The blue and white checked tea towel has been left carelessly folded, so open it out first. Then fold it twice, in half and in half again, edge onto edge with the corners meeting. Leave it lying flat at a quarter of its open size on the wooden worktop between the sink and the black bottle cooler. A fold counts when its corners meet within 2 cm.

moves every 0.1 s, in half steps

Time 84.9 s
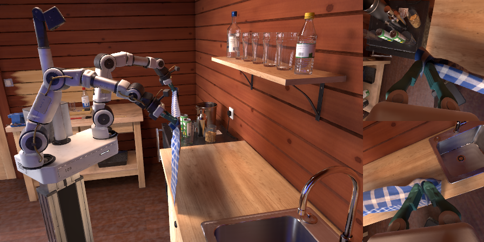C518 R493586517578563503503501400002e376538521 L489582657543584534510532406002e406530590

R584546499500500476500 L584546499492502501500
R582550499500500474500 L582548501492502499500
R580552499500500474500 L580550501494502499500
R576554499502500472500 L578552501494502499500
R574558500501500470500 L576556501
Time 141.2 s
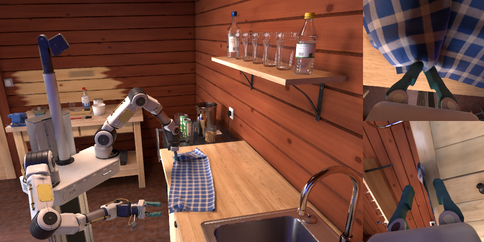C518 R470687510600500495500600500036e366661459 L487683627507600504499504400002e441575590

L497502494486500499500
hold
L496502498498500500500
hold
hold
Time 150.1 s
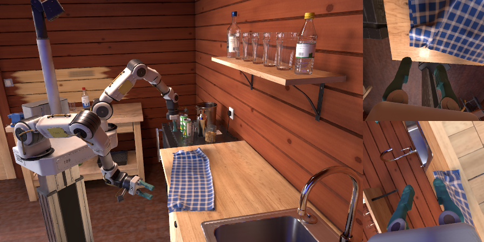C518 R463659503592522468481597513036e407575490 L487641644506600499499499400043e441540600

R502464526482472474500e515494561
R502466524486474477500e511492551
R502470522490478483500e505492538
R500476518495482486500e503492530
R499482512495488490500e502494522
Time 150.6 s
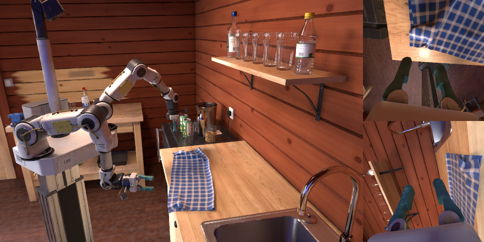C518 R464652509599503488498600501036e409573502 L487641644506600499499499400043e441540600

hold
hold
hold
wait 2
R496498500
R494498499
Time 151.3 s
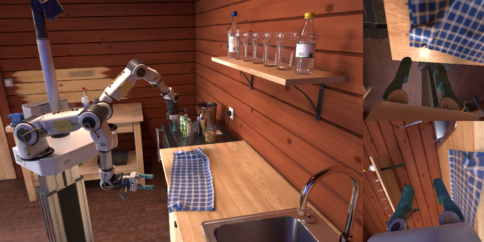C518 R464651510600500490500600500036e409573503 L487641644506600499499499400043e441540600

hold
hold
hold
R498502498 L497500488500500500505
R498508498 L498504472500502500500
R498516498 L497510446500506500500
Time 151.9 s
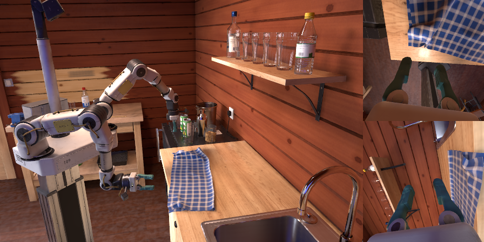C518 R463652510600500490500600500036e409574503 L487641642506600499498499400043e441539599

R498522500 L499516424502510500500
R500528500 L499522402502512502500
R500532500 L500524388500514502500
R502534500 L499526380500516502500
R500534500 L499526380500516502500
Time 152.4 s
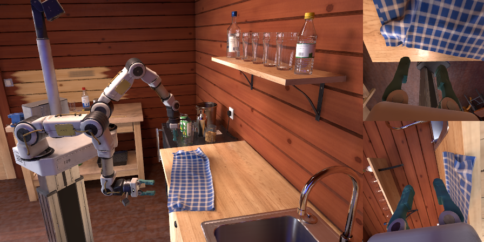C518 R464659510600500490500600500036e410581503 L488647619505600500488500401048e441537589

R500536500 L499526380500516502500
R500536500 L500526382500514502500
R500536500 L499528380500514502500
R500534500 L500526382500514502500
R500534500 L499526380500516502500
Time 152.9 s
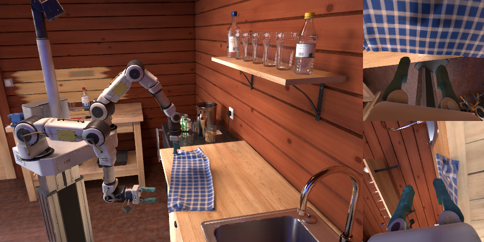C518 R465667510600500490500600500036e410590504 L489653592503600500476501403048e442539576

R500534500 L500526382500516500500
R500534500 L500526382500516500500
R500534500 L500526382500514500500
R500534500502500500500 L500528382500514502500
R500532500 L500530382500514502500
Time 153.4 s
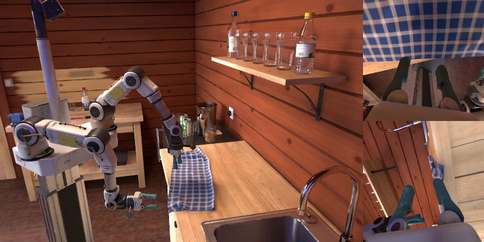C518 R466677510599500490500600500036e409599504 L490661560502600500463501407048e443545561

R500528500 L500532384500514500500
R502524500 L500532384498514500500
R504522500e495524510 L500534384498512500500
R504520500 L500536386500512500500
R502518500 L499534398500510500500
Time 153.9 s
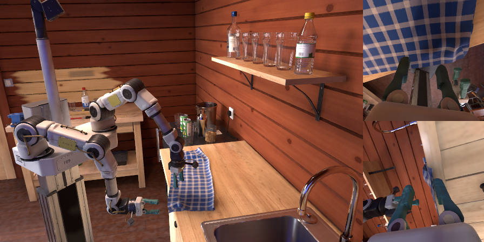C518 R467684510600500490500600501036e408606506 L491670531501600500453501412048e443557546

R502514500 L498528412500510500500e492554455
R500510500 L500518436498508500500e493542468
R500506502 L500510458
L500504482
hold
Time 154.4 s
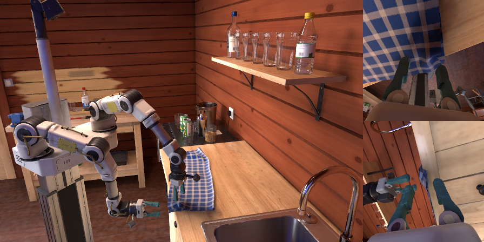C518 R468687510599500490500600501036e407609506 L491675516500600500448500414048e441566539

L498498500
hold
hold
L498516504500502500500
L499534508
L499540508
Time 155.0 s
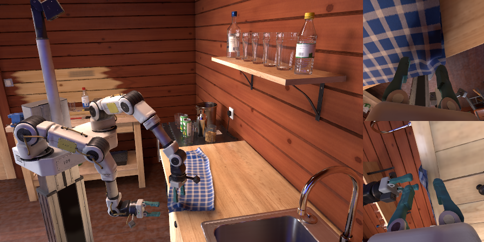C518 R468687510599500490500600501036e407609506 L491677516500600500448500415048e442569539

L498534504
L496526502
L496520500
L498512500
L498508500500500500509
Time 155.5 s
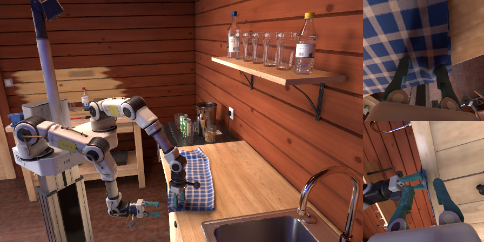C518 R468687510599500490500600501036e407609506 L491685517500600500448500415048e444574538

L498504498
L498500496500500500519
L495502492
L495500492
L495500494
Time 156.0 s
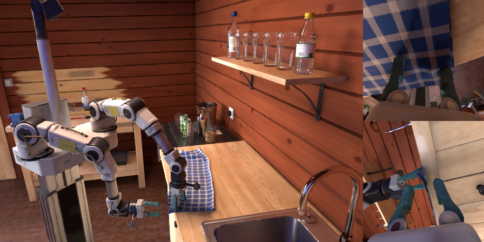C518 R468687510599500490500600501036e407609506 L491686516500600500448500415067e444575538

L498500496
hold
L498496498
L498486500
L498472500
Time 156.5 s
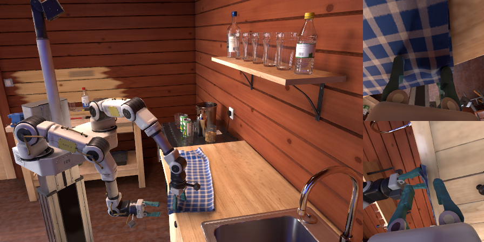C518 R468687510599500490500600501036e407609506 L491686515500600500448500415067e444575538

L496458500
L498450498500500498473
L510464497499496494500
L525480492497492488500
L545494486492486483500
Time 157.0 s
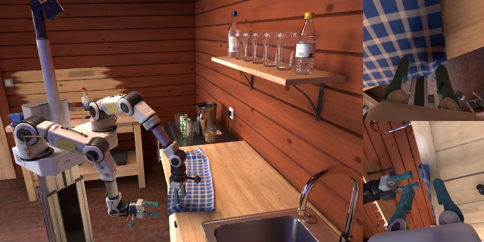C518 R468686510599500490500600501036e407609506 L493677515504600499450501414040e442569538

L559496481490482477500
L564494478490480475500
L566492478490480473500
L566492478489480471500
L567492480487480471500
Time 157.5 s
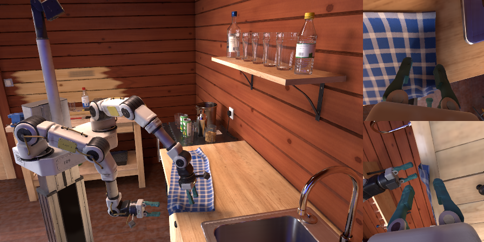C518 R468687510599500490500600501036e407609506 L509676510525597494465503406040e442574537

L566492478487480471500
L565492480490480473500
L553492483492484477500
L539494487492488483500
L519496492495492488500
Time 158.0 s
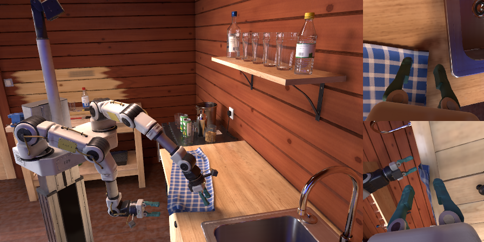C518 R468687510599500490500600501036e407609506 L524675506544589491479501402040e442582535

L506496497
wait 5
L498498502
hold
hold
hold
R518498498500498498500 L496516496500500500503
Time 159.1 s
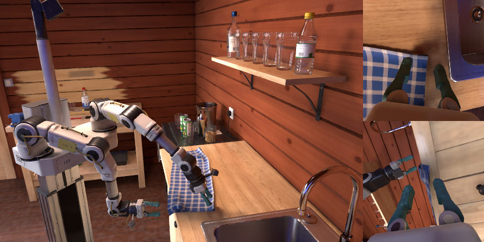C518 R468687510599500490500600501036e407609506 L525675505546588491481500402040e442583535

R540500497498498498500 L495534494500500500503
R552500497 L497540494500500500503
R550500500 L498532498498500500503
R542498500 L498522500498500500503
R530498501 L498514500
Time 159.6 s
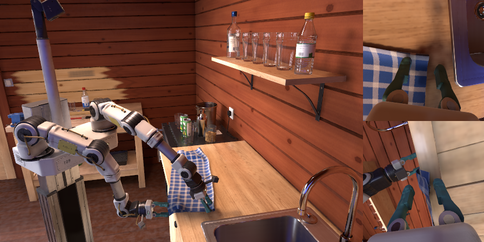C518 R480687510600499491501600499036e406612507 L525683504546588491481500402043e443591536

R518498500 L496508500
R510498499500500500464 L496504500500500500460
L496502502500500500460
L498500504500500500471
R498498500 L499498506
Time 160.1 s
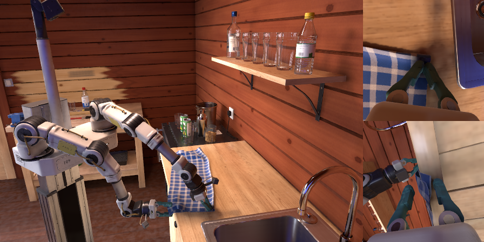C518 R483687510600499491501600499035e405613508 L525685505546589491481500402000e443593536

L499498508
L499498510
L499496510
R496498500 L499496508
hold
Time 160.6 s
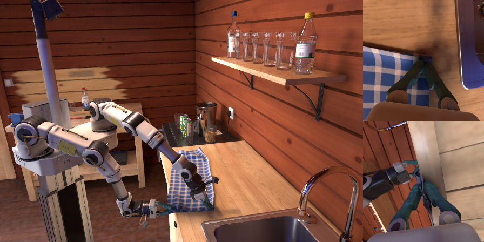C518 R483687510600499491501600499002e405613508 L525685507546589491481500402000e444592537

L498496502
R498494500 L498492502
R498480500 L498480502
R498466500 L496466502
R500448500 L496448502
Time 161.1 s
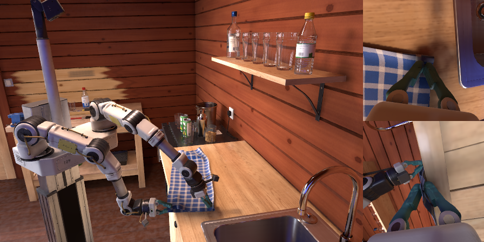C518 R483684510600499491500600499002e407609507 L526682507546588491481500402000e444589536

R500444500 L496442504
R500458500 L498458504
R498480500 L498480502
hold
hold
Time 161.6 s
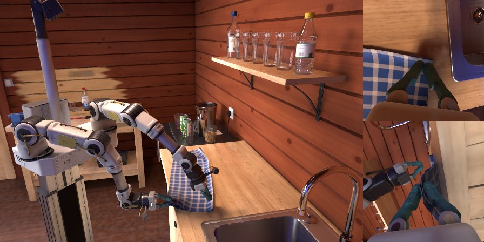C518 R483676510600499491501600499002e409601506 L526674508546589491481500402000e443582536

hold
L496498500
L494498501500500498537
L486502505502496498500
L475506510502492498500
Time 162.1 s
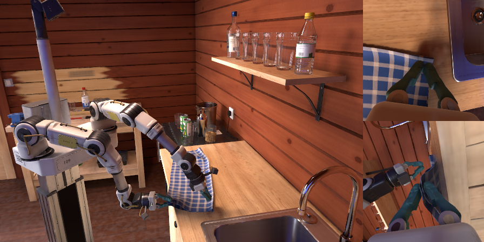C518 R483676510600499491501600499002e409601506 L525675508546588492482500402000e442581535

L466518507
L468530501500496500500
L478536498
L488534499
L496526500
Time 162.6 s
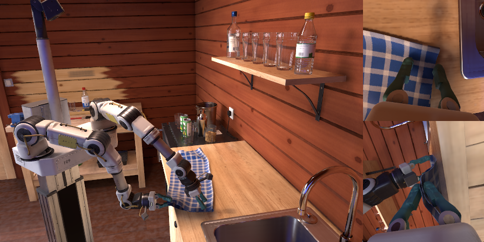C518 R483676510600499491501600499002e409601506 L520683508547588493485501401037e440584533

L498520500
L498512502
L498506500500500498463
L496504502
L496504502500500500500
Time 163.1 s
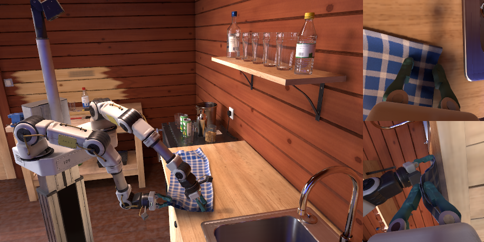C518 R483676510600499491501600499002e409601506 L520685508547588493485500401028e440587533

L499504506
L501504508
L499500510
L499500510
R498498500 L499500508
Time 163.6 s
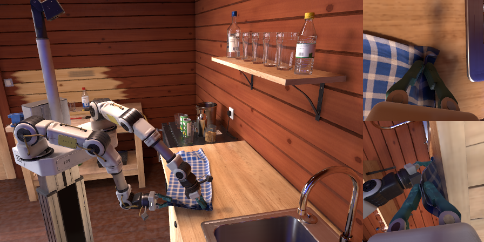C518 R483676510600499491501600499002e409602506 L520686510547588493485500401002e441587534

L499500506
L498498504
L498494504
L498484502
L498470500
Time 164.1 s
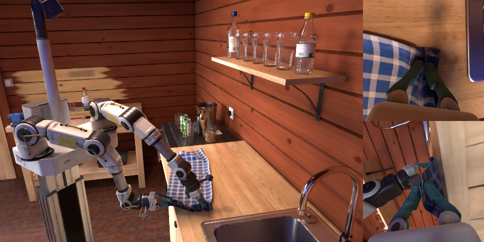C518 R483676510600499491501600499002e409602506 L520684510547588493485500401002e441585534

L496454498
L496444496
L496458498
hold
L498496500
